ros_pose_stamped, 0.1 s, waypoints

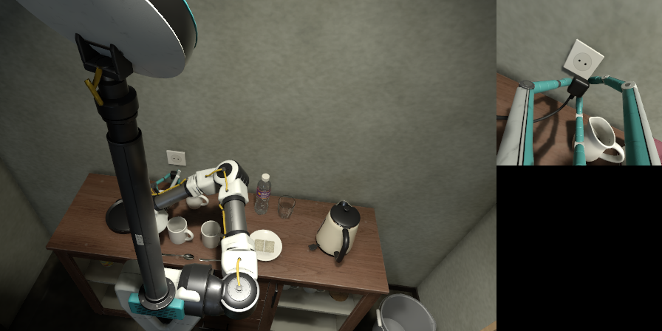R 647 151 145, 98 1 -19, 1 -100 -1, 39, tips 0 -23 198, 23 14 199, -24 14 199. Base. Camera -344 -215 1289, 70 3 -72, 11 -99 6
pose: {position: {x: 0.6468, y: 0.1510, z: 0.1449}, orientation: {x: -0.772, y: -0.002, z: -0.636, w: 0.005}}
gripper: {position: 0.0392}
thumb: {thumb_x: 0.0000, thumb_y: -0.0234, thumb_z: 0.1976}
index: {index_x: 0.0232, index_y: 0.0139, index_z: 0.1990}
middle: {middle_x: -0.0237, middle_y: 0.0140, middle_z: 0.1989}
base: {forward: 0.0000, left: 0.0000, turn_left: 0.000}

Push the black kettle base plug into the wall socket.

pose: {position: {x: 0.6467, y: 0.1502, z: 0.1453}, orientation: {x: -0.764, y: 0.001, z: -0.646, w: -0.001}}
gripper: {position: 0.0252}
thumb: {thumb_x: 0.0000, thumb_y: 0.0036, thumb_z: 0.1886}
index: {index_x: -0.0197, index_y: -0.0083, index_z: 0.1790}
middle: {middle_x: 0.0202, middle_y: -0.0072, middle_z: 0.1799}
base: {forward: 0.0001, left: -0.0005, turn_left: 0.000}
